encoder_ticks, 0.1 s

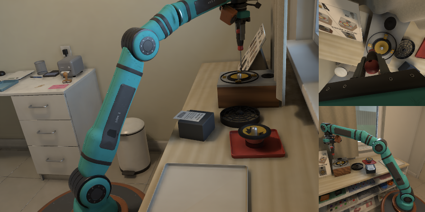R joints -50 28 52 0 99 -161, 608 661 300, 0 0 -100, 52 -85 0, 31. Camera 740 -870 641, -33 86 -39, 94 30 -13
1474,2369,2641,2047,3180,215,31

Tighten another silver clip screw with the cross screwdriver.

1467,2372,2626,2047,3192,222,22
